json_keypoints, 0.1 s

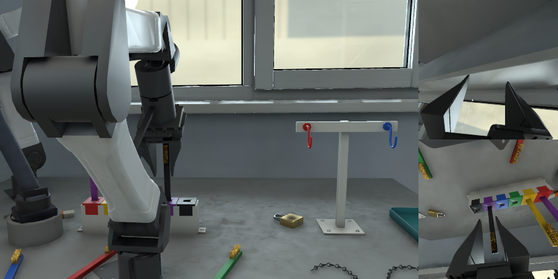R 177 -196 141, 34 32 -88, -70 71 -1, 30. L 310 292 292, 52 -2 -85, -8 99 -7, 75. Camera -196 -756 308, 65 74 -16, 75 -66 -1
{"right": {"points": [136.4, -234.4, 246.8, 194.7, -213.5, 141.0, 159.6, -178.2, 140.4]}, "left": {"points": [247.5, 294.4, 394.7, 306.0, 339.1, 288.7, 313.5, 244.7, 295.6]}}

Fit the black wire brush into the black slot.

{"right": {"points": [146.3, -223.2, 239.6, 202.7, -202.7, 132.7, 167.0, -167.9, 132.2]}, "left": {"points": [247.5, 294.4, 394.7, 306.0, 339.1, 288.7, 313.5, 244.6, 295.6]}}
